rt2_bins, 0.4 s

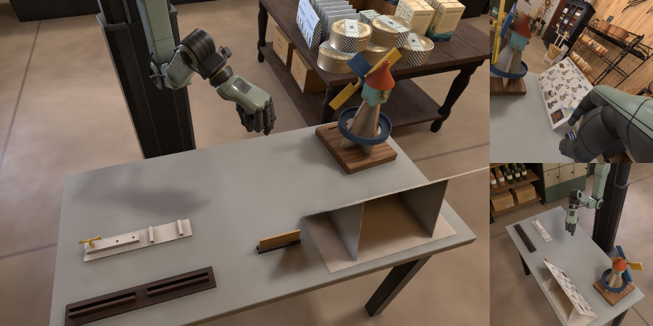R 506 109 268, 14 10 -98, 85 50 17, 16, tips 20 31 149, 21 81 150, 7 52 89, -13 48 79. Camera 1079 -274 876, -58 35 -74, 51 86 0

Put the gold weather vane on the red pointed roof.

0 124 82 114 121 122 119 219 128 128 128 128 128 128 128 128 128 128 128 128
